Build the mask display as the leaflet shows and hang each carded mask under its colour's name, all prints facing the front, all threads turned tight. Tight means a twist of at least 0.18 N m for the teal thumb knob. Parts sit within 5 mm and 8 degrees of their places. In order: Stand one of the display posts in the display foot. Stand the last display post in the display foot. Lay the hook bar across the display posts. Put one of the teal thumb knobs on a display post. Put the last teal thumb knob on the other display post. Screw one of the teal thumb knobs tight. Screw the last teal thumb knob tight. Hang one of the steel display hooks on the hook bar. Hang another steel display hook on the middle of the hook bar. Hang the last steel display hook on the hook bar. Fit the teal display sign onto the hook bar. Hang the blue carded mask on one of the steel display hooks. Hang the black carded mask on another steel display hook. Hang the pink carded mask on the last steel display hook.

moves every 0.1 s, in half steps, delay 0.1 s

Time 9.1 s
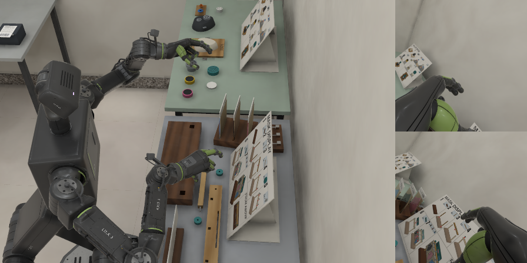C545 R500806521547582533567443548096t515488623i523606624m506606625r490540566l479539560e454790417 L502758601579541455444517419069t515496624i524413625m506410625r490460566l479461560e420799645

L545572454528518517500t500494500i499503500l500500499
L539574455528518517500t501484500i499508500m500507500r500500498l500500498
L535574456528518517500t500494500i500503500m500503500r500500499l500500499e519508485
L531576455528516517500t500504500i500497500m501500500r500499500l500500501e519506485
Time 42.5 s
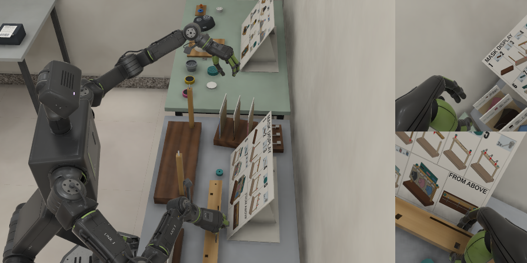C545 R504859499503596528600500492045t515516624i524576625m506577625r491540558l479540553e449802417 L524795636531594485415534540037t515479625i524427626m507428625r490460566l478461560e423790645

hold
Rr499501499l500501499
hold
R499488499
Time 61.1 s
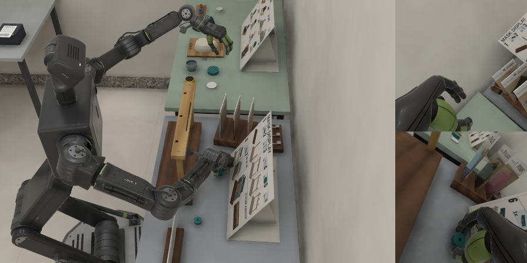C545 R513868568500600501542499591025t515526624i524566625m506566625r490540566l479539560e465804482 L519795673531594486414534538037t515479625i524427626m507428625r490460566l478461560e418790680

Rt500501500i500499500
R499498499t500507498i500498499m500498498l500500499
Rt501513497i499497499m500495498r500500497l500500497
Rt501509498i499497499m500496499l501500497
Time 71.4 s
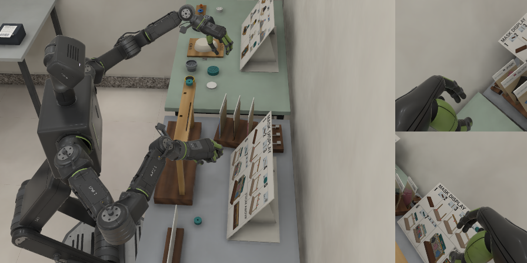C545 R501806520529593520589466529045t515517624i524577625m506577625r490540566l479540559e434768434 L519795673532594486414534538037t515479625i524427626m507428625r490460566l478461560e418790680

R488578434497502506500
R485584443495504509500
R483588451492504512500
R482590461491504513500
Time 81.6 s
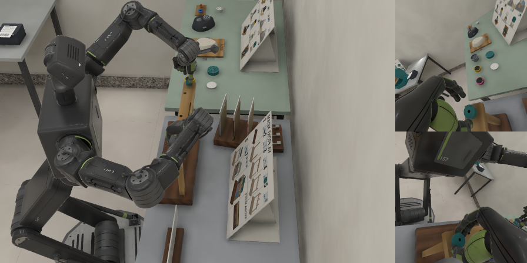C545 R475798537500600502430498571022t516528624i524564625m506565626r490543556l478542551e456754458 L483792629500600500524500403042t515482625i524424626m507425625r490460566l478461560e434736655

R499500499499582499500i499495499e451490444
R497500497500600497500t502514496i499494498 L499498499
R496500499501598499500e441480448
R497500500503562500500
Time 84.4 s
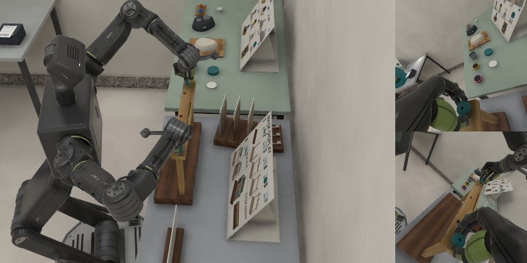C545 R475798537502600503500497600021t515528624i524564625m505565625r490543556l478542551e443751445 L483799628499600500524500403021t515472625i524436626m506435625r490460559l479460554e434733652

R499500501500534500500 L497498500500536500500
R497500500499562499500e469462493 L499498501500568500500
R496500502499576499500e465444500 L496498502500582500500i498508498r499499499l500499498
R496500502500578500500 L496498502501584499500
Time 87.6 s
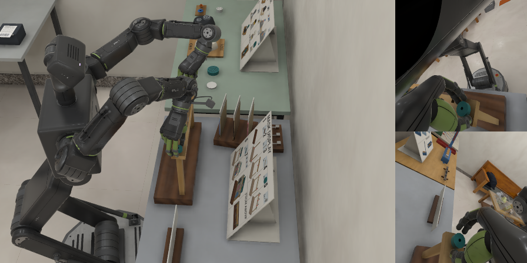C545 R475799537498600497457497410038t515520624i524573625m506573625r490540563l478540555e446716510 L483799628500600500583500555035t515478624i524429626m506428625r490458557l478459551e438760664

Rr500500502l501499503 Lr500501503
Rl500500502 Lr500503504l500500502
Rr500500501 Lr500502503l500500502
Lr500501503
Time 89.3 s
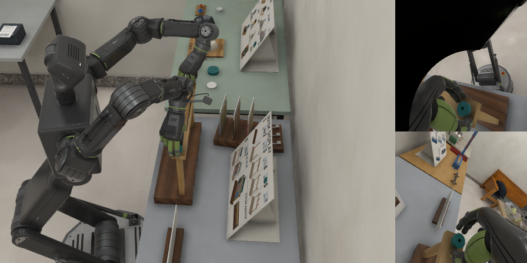C545 R475799537500600500491500400038t515520624i524573625m506573625r490541566l479539559e447716503 L484799628500600501560499580038t515480624i524427626m506427625r490460566l478461559e432760669

R497496500501384499500e502506433 L496496499499386499500e416502561
R497496500501384499500 L497496500499386499500
R500500497501388499500 L500496497499388499500
R501500496500392500500 L501496496499392499500e421496536
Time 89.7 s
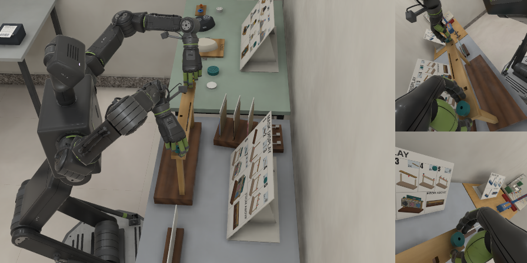C545 R475799537500600501571500429038t515520624i524573625m506573625r490541566l479539559e446718486 L483799628500600501480499598038t515480624i524427626m506427625r490460566l478461559e414761681

R500498497500394500500 L501498496499396499500
R499498499501400499500 L498496496499402499500e445484515
R499500499501408499500e482546402 L497498497499408499500
R499498499499412499500 L499496499499412499500
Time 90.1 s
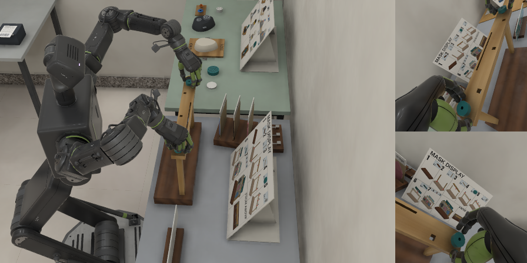C545 R475799537500600500600500506038t515520624i524573625m506573625r490541566l479539559e443725465 L483799628500600501414500552038t515480624i524427626m506427625r490460566l478461559e402758685

R500498497499412499500 L499498499500414500500
R500500497500412500500 L500498497500414500500
R500498497501414501500e482560434 L500498497500416500500e526458478
R499498499501418501500 L499496499501418499500
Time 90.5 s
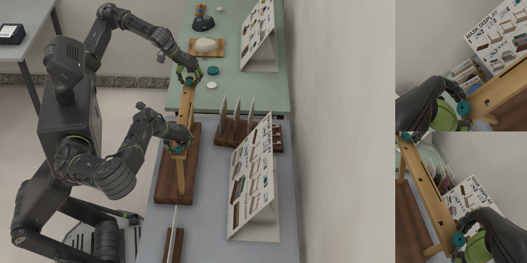C545 R475798537500600500580500560038t515520624i524573625m506573625r490541566l479539559e439739448 L484799628500600500400500498038t515480624i524427626m506427625r490460566l478461559e405752683

R499498499501420499500e504560466 L497496500501420499500e542450463
R499498499501418499500e520580475 L499498501500420500500
R499500499500416500500e535586492 L499498499499418501500
R499500499499412501500e547582511 L499500499499416501500
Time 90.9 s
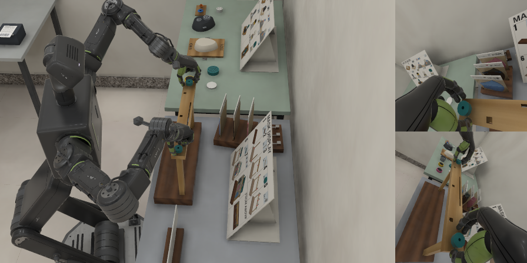C545 R475798537501600500523500597038t515520624i524573625m506573625r490541566l479539559e443754443 L484799628501600500424500435038t515480624i524427626m506427625r490460566l478461559e415741674

R499500499500402500500e558580532 L497500500501404501500
R497500500500390500500t500505500i500496500m500495500 L497498500501392501500t500495500i500506500m500505500
R494500500500384500500 L496498499499388501500e568480427
R496496502500390500500t500505500i500496500m500495500 L496498499499396501500t500495500i500507500m500505500
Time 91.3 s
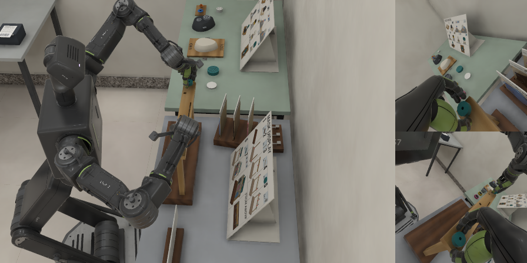C545 R475798537500600501454500589031t515524624i524570625m506570625r490541566l479539559e455766452 L484799628501600500482500402030t515476624i524431626m506430625r490460566l478461559e429735659

R497498503500432500500t500504500i500496500m500495500 L496498502501434501500t500496500i500507500m500505500
R497498503499474499500t500504500i500496500m500495500 Lt500496500i500507500m500505500
R494498500499496499500t500504500i500496500m500495500 Lt500501500i500502499m500505500
Rt499499500i500496500m500501500 Li500500499m500505500
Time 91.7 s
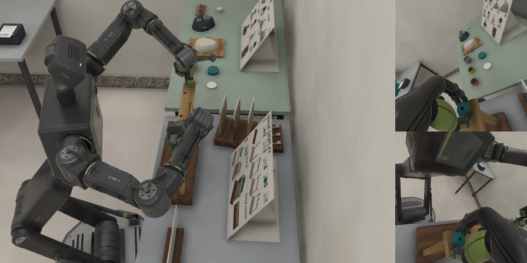C545 R475798537500600501429500571024t516526625i524566625m506565626r490541566l479539559e460767459 L483799629500600501511501401024t515475625i524436626m506436626r490460566l478461559e433735655

Ri500496500m500501499 Lt500495499i499505499m500501499
R500498500500508500500t500503499i500501500m500498499 L501500499499508499500t501488498i499508499m500502499r500500498l501500499
R500498500499548499500t501510498i499499500m500495499l500500499 L500500500499546499500t501486497m500503498r500500497l501499497
R500498500499592499500t501514497i499497499m500493498r500500497l501500497 L497498500499588501500t501488497i499508498e457502547
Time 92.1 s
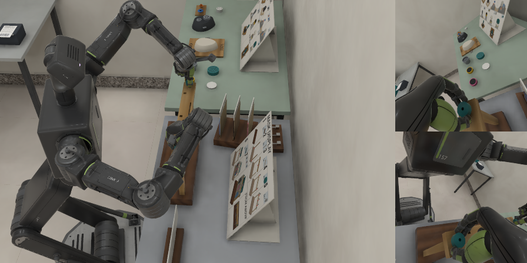C545 R475798537501600500441500581023t515527624i524565625m507565625r490541566l479539559e458767456 L484799628500600500497500400022t515474625i524437626m506437625r490459564l479461558e431735657

R496498499500610500500i499495499 L496498499500606500500t501487497m500504498r500500497l501500497
R496498499501612499500t501513497i499495498m499491497r500500497l501501497e441472443 L496498499500608500500t501485496i498510497m500505498r500500497l500500498
R499498501501604499500t502514496i499494498r500500497l501500498 L497498500500600500500l500500498
R500498503503596500500l500500498e465466476 L500500500501594499500r500500497l500500498e436538560
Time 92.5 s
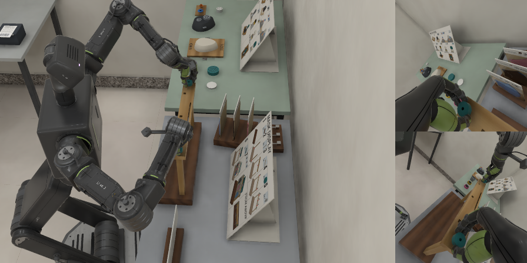C545 R475799537501600500526500596021t515528624i523564625m506565625r490541561l479539555e446762444 L483799628500600501422500438022t515474624i524437626m506437625r490460561l479460555e418740671

R500498500503590500500r500500497l500500498 L500500500501588499500l500499498
R499498499500588500500m500491497l500500498 L497498500500586500500
R499498499500590500500r500501497l500501498 L497498500497586500500r500499498l500499498
R499498501500590500500 L497500500497588500500e455546531
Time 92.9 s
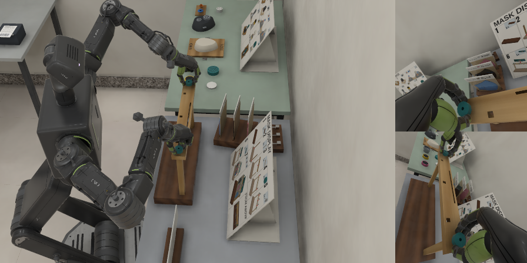C545 R475799537500600500575500566021t515528624i523564625m506565625r490541559l479540553e445755445 L483799628500600501401500490022t515474624i524437626m506437625r490459558l478459553e406750682

R499498501501590501500e530448553 L497500500500588500500
R499498499500590500500r499501498l500501499 L499498499500586500500r499499499l500499499
R499498499500590500500 L499498499499586499500
R499498499500590500500e530438588 L500498500497586500500
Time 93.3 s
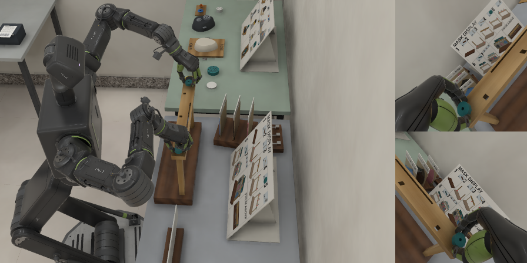C545 R475799537500600501600500505021t515528624i523564625m507565625r490542557l478541552e452745458 L483799628500600501415500552022t515474624i524437626m506437625r490458557l478458551e402757685

R499498499500592500500 L497498500499590501500t500485496r500499499
R497498497499598501500e518444598 L496498499500594500500
R497500497499602501500e498432602 L499498499500598500500
R496500496500608500500e477420607 L499498499500606500500
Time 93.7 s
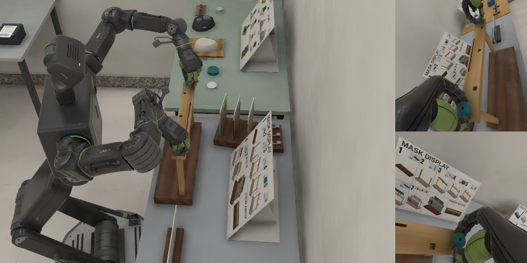C545 R475799537500600500578500438021t516528624i523564625m507565625r490542556l478541551e455731479 L483799628501600501469500595022t515473624i524437626m506437625r490457556l478458551e411759682

R496498496500614500500e470430603 L497498497501612501500
R498498496500616500500e485464584 L497498497501614501500
R498498496500612500500 L497498497501610501500
R496500496501598501500e489484556 L497498497501598501500i499511496
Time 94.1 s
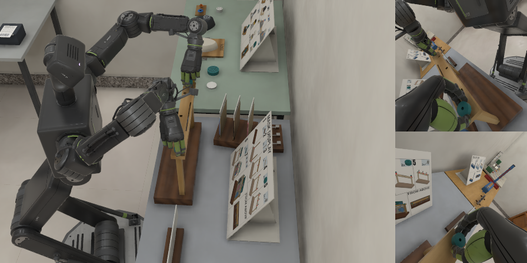C545 R475799537501600500504500400021t516528624i523563625m507564625r490542556l478541551e452722497 L483799628502600500549500587022t514473624i524437626m506437625r490457556l478458551e429759672

R494500497501588501500e454454580 L497498497503588503500
R496496499500568500500t500507498i500498499m500496498e448458577 L496498499503566503500t501493498i499505498m500503499
R497496500501532499500t501500500i500501500m500500501 L496498499501532501500t500499500i499500500m500500501
Rt500498500i500502500m500502500 Lt500502500i499497501m500498500
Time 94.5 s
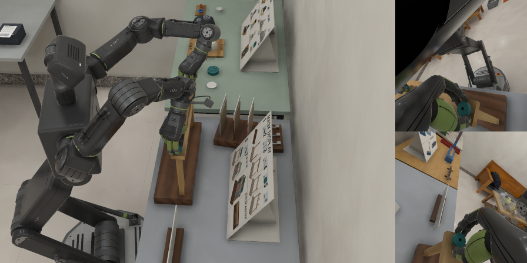C545 R475799537501600500457500410023t515527624i524564625m507565626r490542556l478541551e444715510 L483799628501600499583500555023t515475624i524437626m506436625r490457556l478458551e437759664

Rt501496500i500504500m500504500 Lt500504500i500495501m500495500
Rt500493500i500508500m500508499r500499502l500499502 Lt500508500i500488500m500490500r500501502l500501501
Rt500495500r500497503l500499504 Lt500506500i500491499m500492500r500503503l501502505
Rr500499506l500499503 Lt500502500i500495499r500502506l500501503
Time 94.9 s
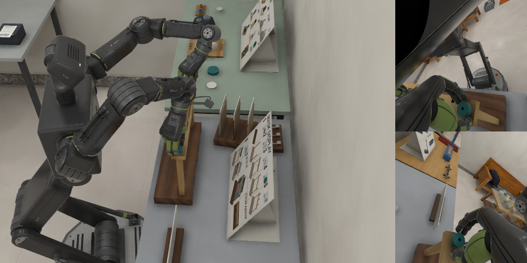C545 R475799537501600501457501410036t515521624i524571625m507572625r490541558l478540553e444715509 L483799628500600500583500555039t515481624i524426626m506428625r490459558l478459553e438759664

Rl501499505 Lt500499500i500500499r500501504l501502504
Rr500499503l501499504 Ll501502503
Rr500500502l501499504 Li500501500r500500502
Rr500500502 Lr500500502l500500502
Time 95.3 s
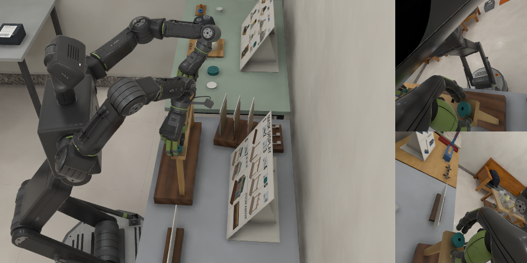C545 R475799537501600501457501409038t515520624i524573625m507574625r490540564l479539559e444715509 L483799628500600500583500555039t515480624i524426625m506427625r490460563l479462557e438759664

Rr500500502 Lr500500502
Rr500500502 Lr500500502l500500502
R497500497499474501500e509506487 L497498497500476500500r500500502
R497500497499428501500e518510462 L497498497500430500500
R499498499500396500500 L499496499500398500500
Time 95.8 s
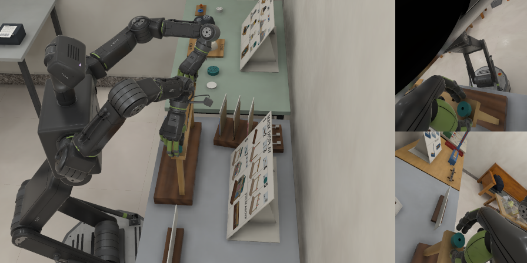C545 R475799537500600500481500402038t515520624i524573625m507574625r490540566l479539560e446716505 L483799628500600500568500574039t515480624i524427625m506426625r490460565l479462559e434759668

R499496499500386500500e506506437 L499496499499390499500l500499500e423502560
R497496497500386500500 L497496497499388499500
R501500496501386499500 L498496496499386499500
R501498499501388499500 L498498496499390499500e415498541
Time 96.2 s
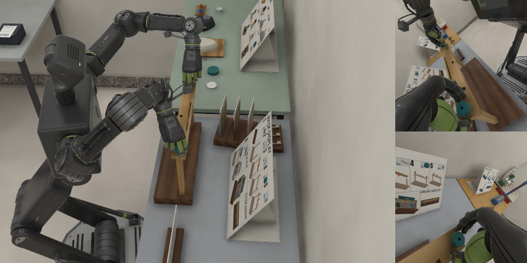C545 R475799537500600500563500422038t515520624i524573625m507574625r490540566l479539560e445717490 L483799628500600501491499600039t515480624i524427625m506426625r490460566l478461559e416760680

R499498499500392500500 L500498497499394499500
R500498497500398500500 L500496497499398499500e438486519
R500500497501404499500 L500496497499406499500
R499500499501410499500 L500496497499412499500
